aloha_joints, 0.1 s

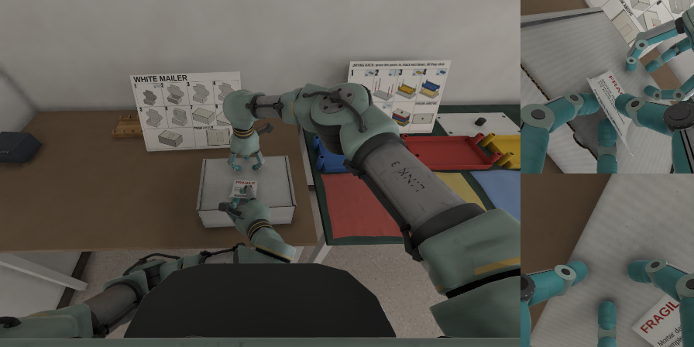R joints 87 -8 -121 47 127 -75 -108, 599 45 138, 7 -1 -100, -100 -5 -7, 42, tips 0 -29 146, 25 14 147, -25 14 147. L joints 26 9 -75 115 21 -149 -60, 447 50 164, 84 32 -44, 50 -12 86, 17, tips 0 17 146, 14 -8 147, -14 -8 147. Torso joints 494. Base. Head 0 52. Camera 102 -1 722, 61 0 -79, 0 -100 0
[0.456, 0.149, -1.317, 2.012, 0.359, -2.592, -1.041, 0.12, 0.000, 0.017, 0.146, 0.014, -0.008, 0.147, -0.014, -0.008, 0.147, 1.510, -0.146, -2.114, 0.814, 2.212, -1.307, -1.893, 0.29, 0.000, -0.029, 0.146, 0.025, 0.014, 0.147, -0.025, 0.014, 0.147, 0.494, 0.000, 0.000, 0.000, -0.001, 0.907]

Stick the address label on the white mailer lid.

[0.457, 0.314, -1.321, 2.220, 0.375, -2.523, -1.084, 0.13, 0.000, 0.016, 0.147, 0.014, -0.008, 0.146, -0.014, -0.008, 0.147, 1.508, -0.147, -2.114, 0.809, 2.212, -1.308, -1.895, 0.30, 0.000, -0.029, 0.146, 0.025, 0.015, 0.146, -0.025, 0.015, 0.147, 0.494, 0.000, 0.000, 0.000, -0.001, 0.907]
